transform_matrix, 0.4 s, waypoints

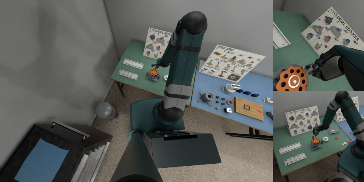R 551 -85 151, 0 0 -100, 98 -20 0, 1, tips 15 40 124, 24 56 126, 7 54 125. Base. Camera -4 169 926, 36 -2 -93, -7 -100 0
matrix: 0.202 0.979 0.004 0.551 0.979 -0.202 0.000 -0.085 0.001 0.004 -1.000 0.151; gripper: 0.001; thumb: 0.015 0.040 0.124; index: 0.024 0.056 0.126; middle: 0.007 0.054 0.125
base: 0.000 0.000 0.000

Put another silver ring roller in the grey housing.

matrix: 0.249 0.968 0.030 0.552 0.968 -0.250 0.027 -0.088 0.033 0.022 -0.999 0.142; gripper: 0.000; thumb: 0.016 0.047 0.122; index: 0.023 0.051 0.124; middle: 0.006 0.052 0.124
